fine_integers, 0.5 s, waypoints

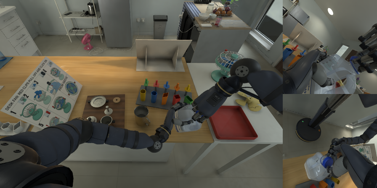R 512 -73 1151, 35 13 -93, -87 42 -27, 27, tips 7 27 122, 26 71 126, 6 67 124, -10 40 61, -21 39 55. L 558 -39 1073, 56 -83 0, -78 -53 -32, 60, tips 2 -6 123, 21 -81 126, 3 -82 126, -12 -85 122, -28 -87 109. Base. Head 22 48. Camera 126 31 1620, 62 25 -74, 38 -93 0
51158,-7338,115055,-15159,23100,-1150,2671,710,2733,12215,2624,7129,12559,645,6680,12362,-1001,4047,6099,-2072,3936,5542,55782,-3897,107269,15508,-11881,18472,6002,218,-644,12274,2087,-8062,12603,304,-8230,12623,-1231,-8518,12154,-2756,-8743,10920,0,0,0,3846,8367

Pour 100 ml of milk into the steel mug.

51019,-7478,115119,-5823,26995,931,383,2466,5692,11165,2091,4923,11925,573,5395,11968,-994,4149,5669,-2119,4042,5217,55639,-4068,107647,15437,-11906,18621,4439,1157,-6018,10797,2083,-5305,11943,412,-6384,12154,-1198,-7836,12116,-2758,-8459,11022,-25,-2,-6,3842,8366
